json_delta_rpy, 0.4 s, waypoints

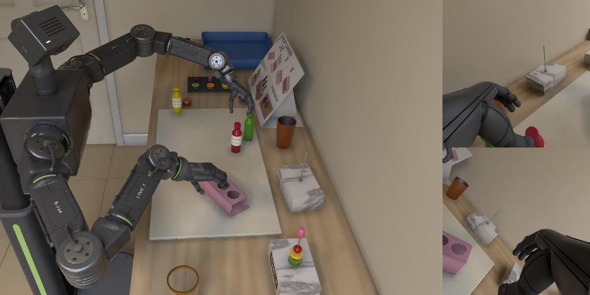R 502 -191 219, 35 4 -93, 92 18 35, 47, tips 12 9 105, 17 69 105, 4 69 105, -11 70 102, -23 72 92. L 639 239 190, -9 -42 -90, -98 22 0, 48, tips 13 -9 105, 20 -70 105, 5 -70 105, -8 -34 55, -18 -32 50. Base. Camera 429 -1020 1009, 9 78 -61, 100 -9 3

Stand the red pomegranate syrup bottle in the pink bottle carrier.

{"right": {"position": {"x": 0.2, "y": -0.1, "z": -0.2}, "thumb": {"thumb_x": 0.1, "thumb_y": -0.1, "thumb_z": 0.0}, "index": {"index_x": 0.0, "index_y": 0.2, "index_z": 0.0}, "middle": {"middle_x": 0.0, "middle_y": 0.1, "middle_z": 0.0}, "ring": {"ring_x": 0.0, "ring_y": 0.2, "ring_z": 0.0}, "little": {"little_x": 0.0, "little_y": 0.2, "little_z": 0.0}}, "left": {"position": {"x": -0.7, "y": -2.2, "z": -7.8}, "rotation": {"roll": 0.0, "pitch": 0.1, "yaw": 0.3}, "grip": 0.47, "thumb": {"thumb_x": 0.0, "thumb_y": -5.0, "thumb_z": 0.0}, "index": {"index_x": 0.0, "index_y": 5.0, "index_z": 0.0}, "middle": {"middle_x": 0.0, "middle_y": 5.0, "middle_z": 0.0}, "ring": {"ring_x": 0.0, "ring_y": 0.0, "ring_z": -0.2}, "little": {"little_x": 0.2, "little_y": 0.0, "little_z": 0.0}}, "base": {"forward": 0.0, "left": -0.1, "turn_left": 0.0}}
